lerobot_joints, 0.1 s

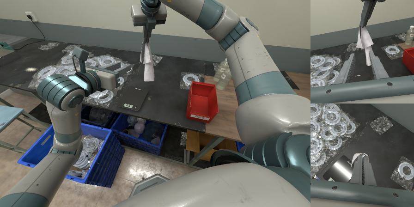R joints 96 37 -67 104 -113 102 64, 712 -209 1284, 57 -4 -82, -8 -100 0, 2. L joints 45 6 -33 139 -154 92 23, 575 -58 1244, 71 -65 -27, -67 -74 0, 40. Torso joints 786. Camera 128 -30 1506, 60 -24 -77, -37 -93 0
{"right_j1.pos": 96.4, "right_j2.pos": 36.8, "right_j3.pos": -67.2, "right_j4.pos": 103.8, "right_j5.pos": -112.5, "right_j6.pos": 101.6, "right_j7.pos": 64.5, "right_grip.pos": 1, "left_j1.pos": 45.1, "left_j2.pos": 6.2, "left_j3.pos": -32.8, "left_j4.pos": 138.7, "left_j5.pos": -154.2, "left_j6.pos": 92.1, "left_j7.pos": 23.2, "left_grip.pos": 31, "t1.pos": 785.7}

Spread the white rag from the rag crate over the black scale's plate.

{"right_j1.pos": 96.4, "right_j2.pos": 36.8, "right_j3.pos": -67.2, "right_j4.pos": 103.8, "right_j5.pos": -112.6, "right_j6.pos": 101.6, "right_j7.pos": 64.5, "right_grip.pos": 4, "left_j1.pos": 42.3, "left_j2.pos": 4.0, "left_j3.pos": -36.7, "left_j4.pos": 137.7, "left_j5.pos": -160.8, "left_j6.pos": 93.0, "left_j7.pos": 23.5, "left_grip.pos": 31, "t1.pos": 786.0}
